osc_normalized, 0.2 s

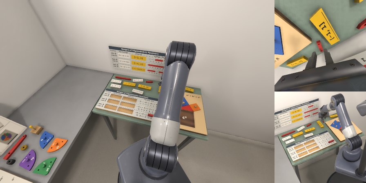R 492 -403 54, 21 -39 -90, 88 47 0, 27. Base. Camera 11 119 719, 59 -28 -76, -42 -91 0

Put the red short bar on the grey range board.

[0.018, -0.029, -0.072, 0.000, 0.000, 0.000, 0.51, 0.000, 0.000, 0.000]
